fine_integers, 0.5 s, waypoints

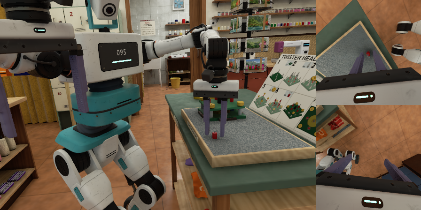R 330 -386 218, 0 0 -100, 0 -100 0, 128. L 499 31 59, 0 0 -100, -98 -21 0, 35. Base. Camera 707 -564 333, -56 78 -28, 82 57 -6
33049,-38609,21845,-31415,19,-1,12800,49949,3098,5878,24457,-19679,-55,3547,0,0,0

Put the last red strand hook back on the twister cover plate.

33041,-38610,21847,-31416,18,-1,12800,49984,3097,4953,24461,-19688,-12,47,-2,-2,-4
